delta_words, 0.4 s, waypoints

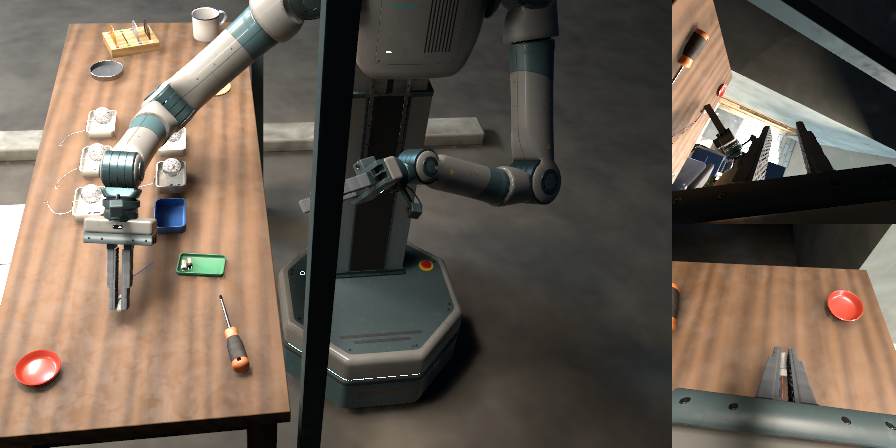R -350 1102 973, 0 82 -57, -100 0 1, 11. L 14 875 1040, -81 -9 -58, 39 -82 -42, 40. Camera 1148, 4 67 75, 100 -6 0

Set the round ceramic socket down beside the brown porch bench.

R right 1 down 6 near 3 tipaway 0 close 11 L right 0
